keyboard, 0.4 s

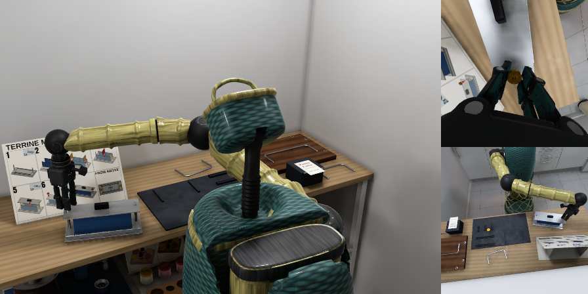R -525 943 1520, 0 100 0, -28 0 -96, 25. Base. Camera 1073, 1 43 90, 100 -1 0

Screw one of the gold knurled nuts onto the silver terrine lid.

> f8 w1 x25
